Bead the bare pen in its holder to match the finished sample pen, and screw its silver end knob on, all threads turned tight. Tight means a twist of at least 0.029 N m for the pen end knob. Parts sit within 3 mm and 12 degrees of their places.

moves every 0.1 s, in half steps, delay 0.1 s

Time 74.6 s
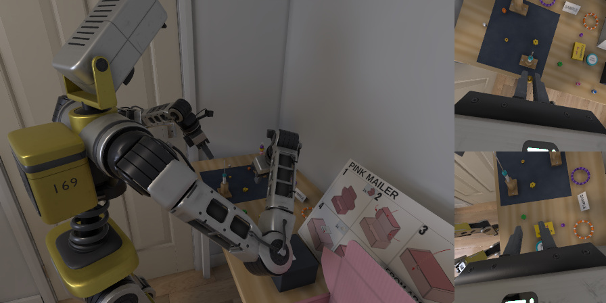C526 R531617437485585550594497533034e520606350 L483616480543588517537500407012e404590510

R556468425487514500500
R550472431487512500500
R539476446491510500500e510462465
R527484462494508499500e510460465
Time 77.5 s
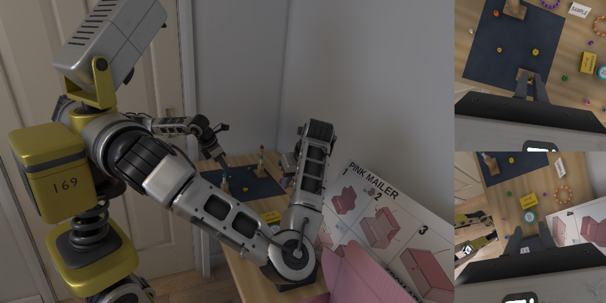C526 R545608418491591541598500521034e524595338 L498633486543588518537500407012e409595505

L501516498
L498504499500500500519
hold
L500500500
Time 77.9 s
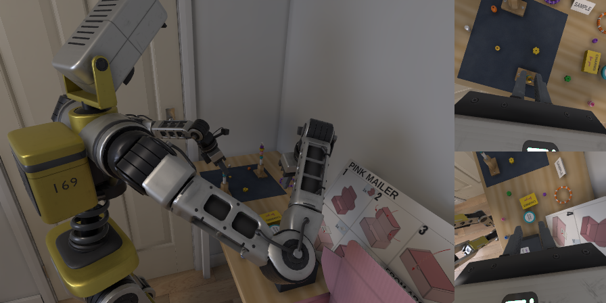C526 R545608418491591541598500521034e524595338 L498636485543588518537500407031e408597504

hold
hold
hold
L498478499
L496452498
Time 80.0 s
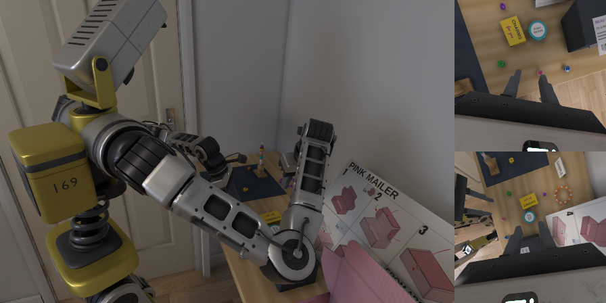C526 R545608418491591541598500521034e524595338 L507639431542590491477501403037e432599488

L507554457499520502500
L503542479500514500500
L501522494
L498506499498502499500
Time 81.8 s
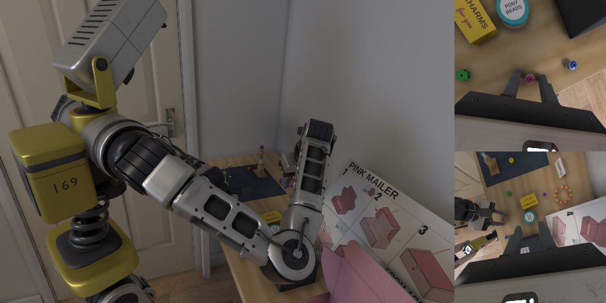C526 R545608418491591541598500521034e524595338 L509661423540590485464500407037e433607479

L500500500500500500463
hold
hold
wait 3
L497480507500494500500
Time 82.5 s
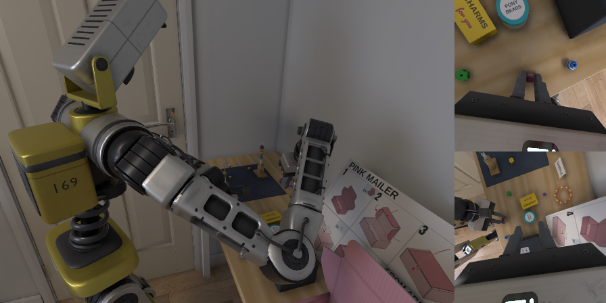C526 R545608418491591541598500521034e524595338 L509661423540590484464500407017e433607479

L492458521500490500500
L482444542500484500500
L473440562499480502500
L467440575501478503500
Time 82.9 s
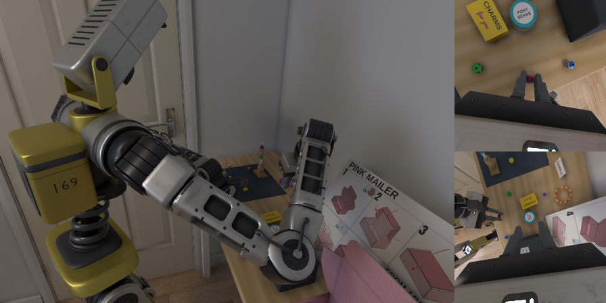C526 R545608418491591541598500521034e524595338 L507653428541590487471500404017e431605483

L464444580502478501500
L461446581500478500500
L461446583500480500500
L461448583500480500500
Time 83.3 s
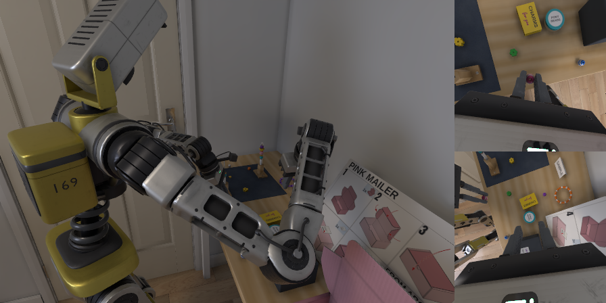C526 R545608418491591541598500521034e524595338 L499640445542590495487500401017e422600495

L463448582499478502500
L463448582501478503500
L463448582502480501500
L464450580500480500500
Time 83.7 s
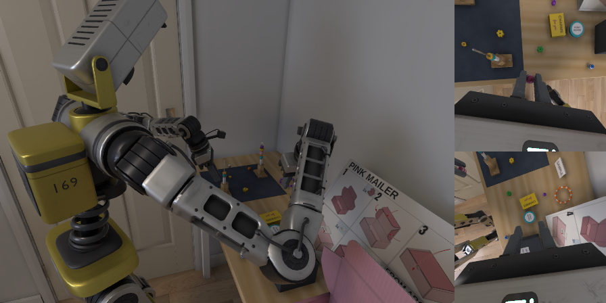C526 R545608418491591541598500521034e524595338 L489626466542591502506500400017e408592507

L465454574500480500500
L473464558500484500500
L482474538500490500500
L491488518
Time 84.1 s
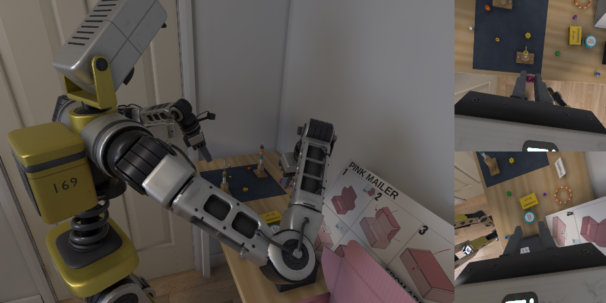C526 R545608418491591541598500521034e524595338 L482618479542590507518500402017e400588511

L497498505
hold
hold
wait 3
L518502504
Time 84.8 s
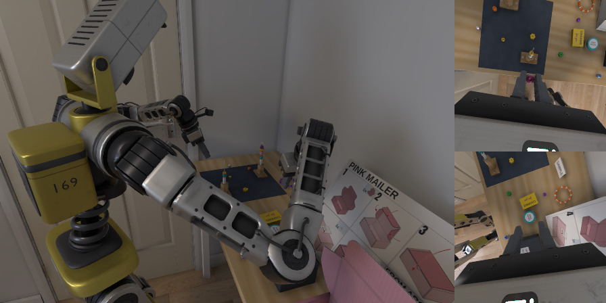C526 R545608418491591541598500521034e524595338 L481616482542590508520500402017e398587512

L536504508
L549504510
L553504510
L553506510
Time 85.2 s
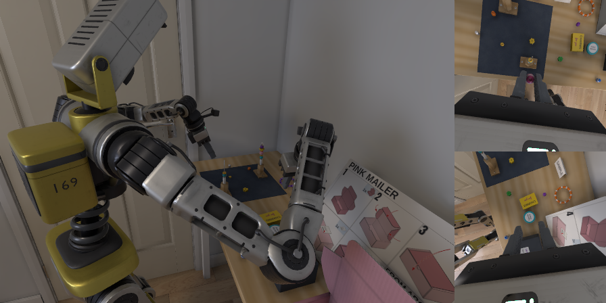C526 R545608418491591541598500521034e524595338 L487617483541591508520500402017e403587511

L546508511
L531514508
L516520503
L506522501
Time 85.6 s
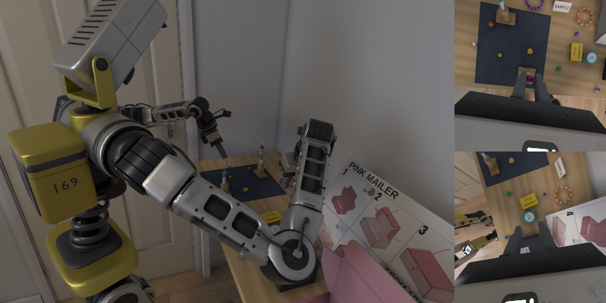C526 R545608418491591541598500521034e524595338 L498620486542591508520500402017e410588508

L501518498
L498510499
hold
hold
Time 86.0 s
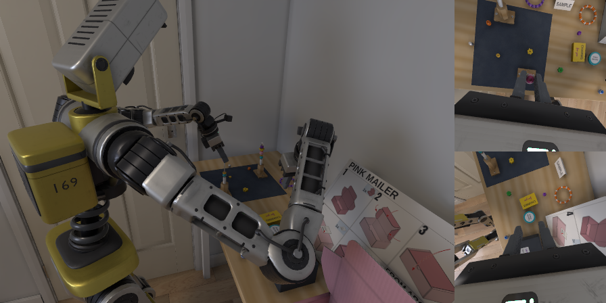C526 R545608418491591541598500521034e524595338 L498623485542590508520500402017e410589508

hold
L500514500
L500528500
L500538500
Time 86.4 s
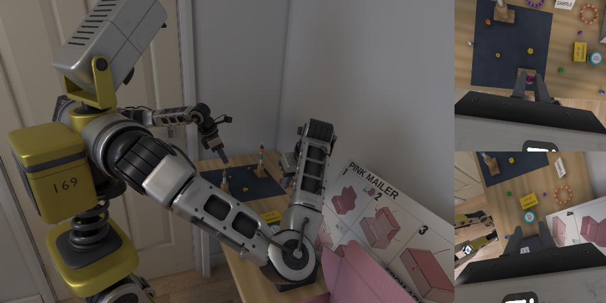C526 R545608418491591541598500521034e524595338 L498625485542591508520500402017e410590508

L500544500
L501538498
L499528497
L500514500
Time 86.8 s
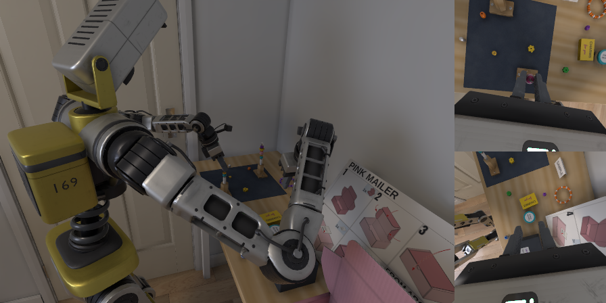C526 R545608418491591541598500521034e524595338 L498633485542590508520500402017e408593507

L500504500499500502520
hold
L500498500500500500500
hold
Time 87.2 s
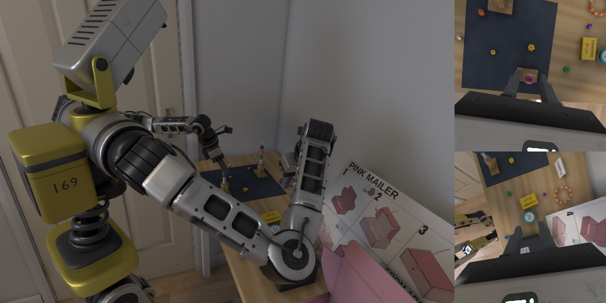C526 R545608418491591541598500521034e524595338 L498634485541591508519500402037e408594506

L500500500
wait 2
L484490497
L463482494500500500494
L441482494500498500500
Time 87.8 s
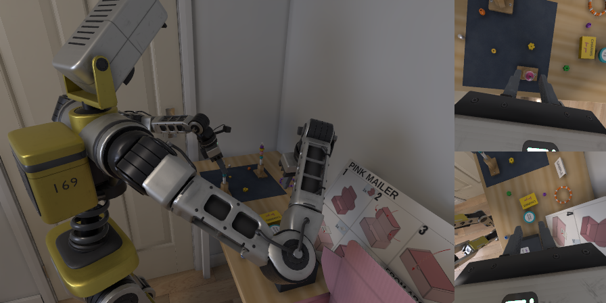C526 R545608418491591541598500521034e524595338 L495633485541591508520500402037e407594507

L423490494
L413506496500496500500
L414520504500496500500
L443530526500496500500
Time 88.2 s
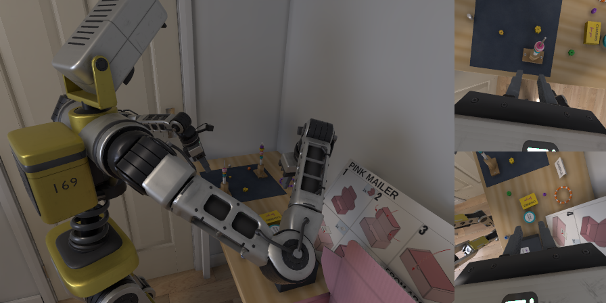C526 R545608418491591541598500521034e524595338 L478632483542591509522500402031e394594510

L482534551500494500500
L526528561499494502500e504494502
L559518563499494502500e539496501
L573512561500496500500e555500497
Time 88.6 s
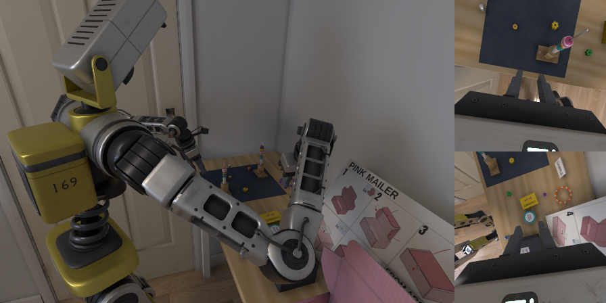C526 R545608418491591541598500521034e524595338 L479639496541591511526500404031e388593511

L574512559500496500500
L575514560500496500500
L575516558501496498500
L567526554503496499500
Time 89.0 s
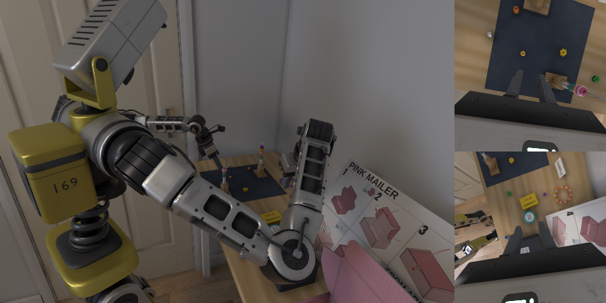C526 R545608418491591541598500521034e524595338 L493642508540591511529499404031e398593510

L557534547503496499500
L537536529500496500500
L518532513
L507520503501498498500
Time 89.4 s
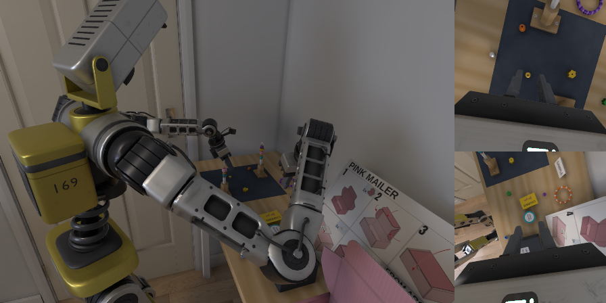C526 R545608418491591541598500521034e524595338 L504649517540591513532500405031e410594506

hold
hold
hold
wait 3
L500514500
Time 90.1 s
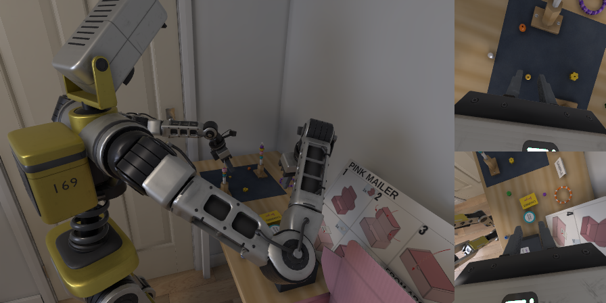C526 R545608418491591541598500521034e524595338 L504651517540591514532500405031e410595505

L500528500
L500534500
L499532502
L499528502
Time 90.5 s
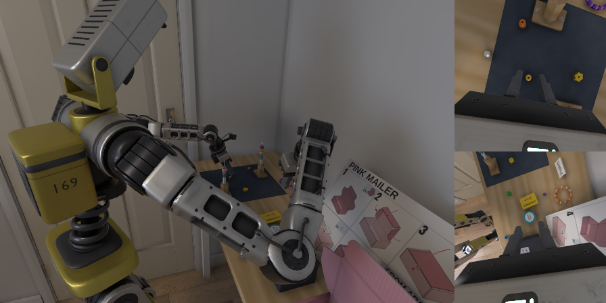C526 R545608418491591541598500521034e524595338 L504656517540591513532500405031e411597504

L500524500
L501514498
hold
hold
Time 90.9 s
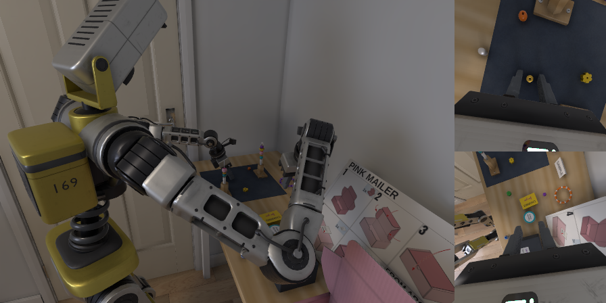C526 R545608418491591541598500521034e524595338 L504661517540591514532500405031e411599502

L500502500500500500469
hold
hold
hold
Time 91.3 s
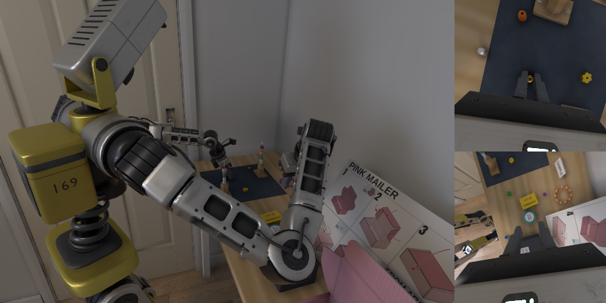C526 R545608418491591541598500521034e524595338 L504661517540591514532500405012e411599502

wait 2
L499482502
L499458502
L495434496
L488422488500498500500
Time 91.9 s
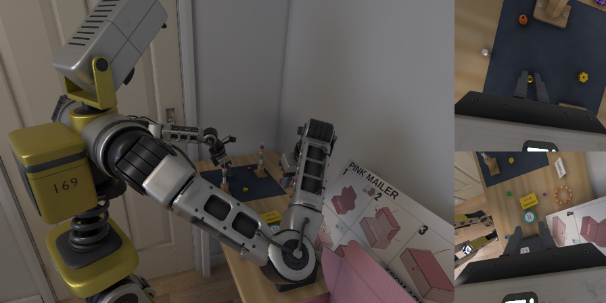C526 R545608418491591541598500521034e524595338 L504656517540591514532500405012e411597504

L474420475
L461428461499498502500
L448444451
L438458444500498500500
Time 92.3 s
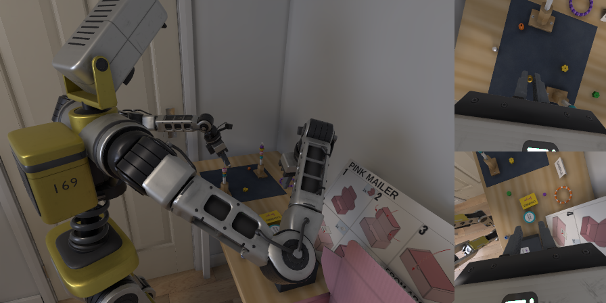C526 R545608418491591541598500521034e524595338 L499639512540591514534500406012e405592508

L434468438
L436470434499498502500
L447466430
L461458428
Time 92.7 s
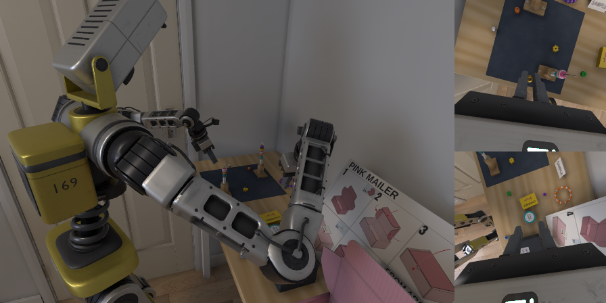C526 R545608418491591541598500521034e524595338 L485631498540590515535500406012e395591511

L480452431499498502500
L499450437
L509458453
L510472469500500500500
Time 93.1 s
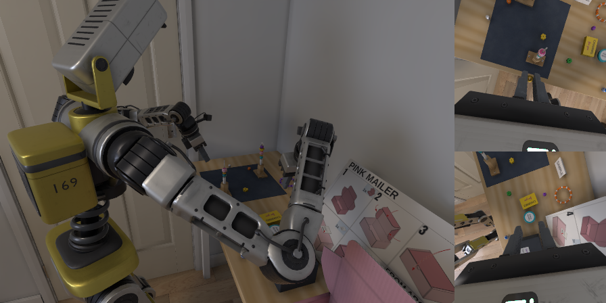C526 R545608418491591541598500521034e524595338 L480619482539591515536500407012e401589511

L507486486
L503496495
hold
hold
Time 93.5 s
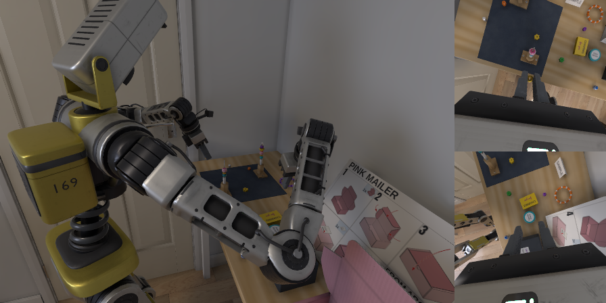C526 R545608418491591541598500521034e524595338 L481616479539591516536500407012e404588510

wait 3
L516502508
L535504514
L545506517
L549506519
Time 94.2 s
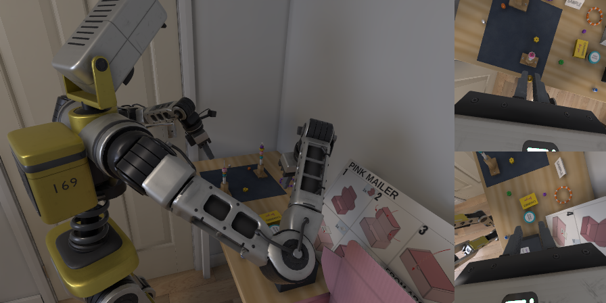C526 R545608418491591541598500521034e524595338 L485617481539591516536500407012e406588510

L551506520
L547508518
L532514513
L514520507
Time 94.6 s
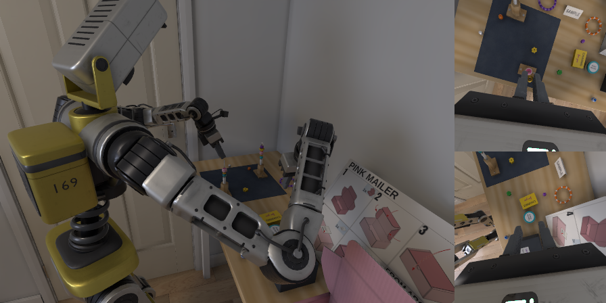C526 R545608418491591541598500521034e524595338 L496619485539591515536500407012e412588508

L504520502
L500518500
L500512500
hold
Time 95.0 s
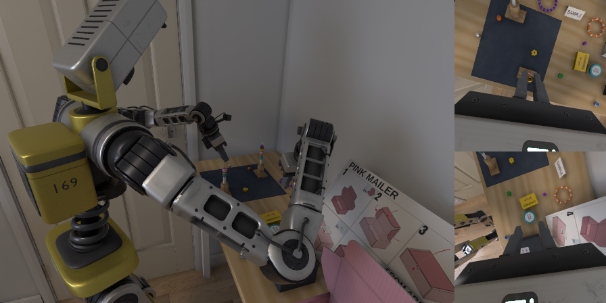C526 R545608418491591541598500521034e524595338 L498623486539591516536500407012e413589507

hold
hold
L500514500
L501530498
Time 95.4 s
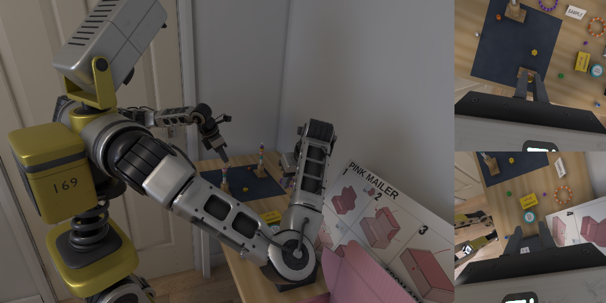C526 R545608418491591541598500521034e524595338 L498623486539591516536500407012e412590507

L501534498
L500526500
L498516499
L500506500498500499519
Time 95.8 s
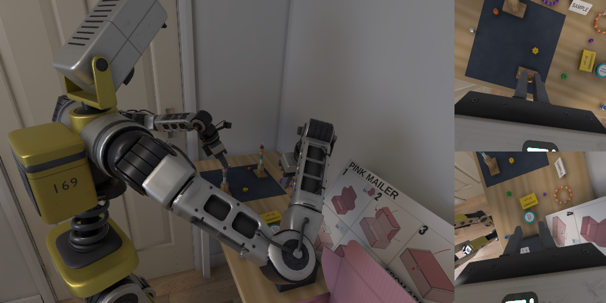C526 R545608418491591541598500521034e524595338 L498630486539591516536500407012e412592506

hold
hold
hold
hold
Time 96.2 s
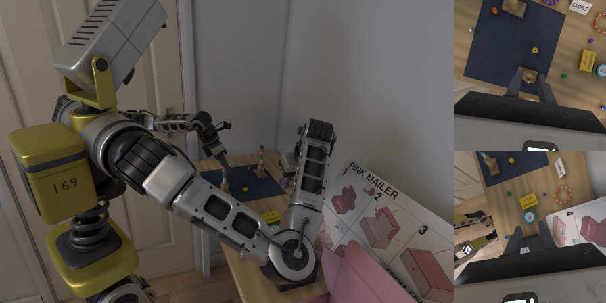C526 R545608418491591541598500521034e524595338 L498630486539591515536500407031e411593506

hold
R493510519500500500504 L485490495
R486522540 L468480487
R480534561 L454468480500498500500
R476542575502502501500 L447458472
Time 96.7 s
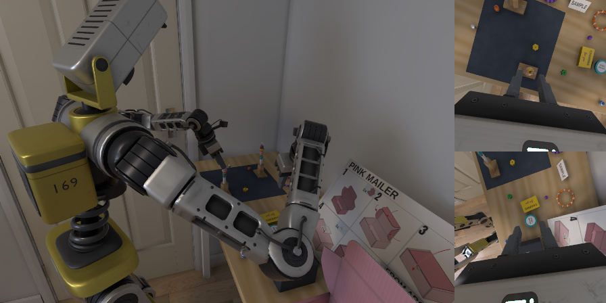C526 R542613426491591541598500521038e524598344 L492626483540591515537500407031e408592507

R472546582 L443450466
R471548584503500499500 L443446462
R470548586503500499500 L447446462e500476509
R470548586 L453452464500498500500e506474507
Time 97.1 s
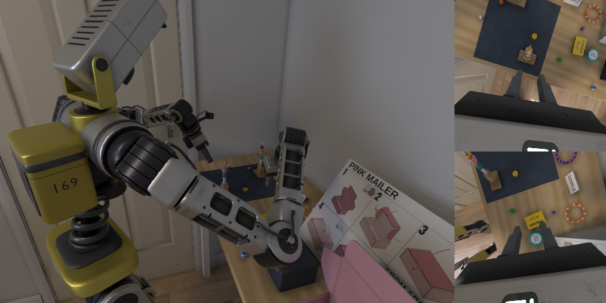C526 R537622442491590542598500521038e523603355 L481616475540590515537500407031e405590509

R470548586502502501500 L464464474e506470507
R470548586 L475476482e505468509
R471548584503502499500 L488488492e502480505
R471548584504502500500 L496496498499500502500e502492501
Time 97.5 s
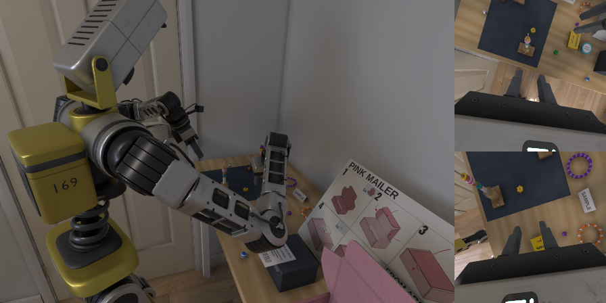C526 R530633461491590543598500520038e519608370 L474609470540590516538500407031e406583511

R470548586
R471548584
R473546580503502499500
R476542575
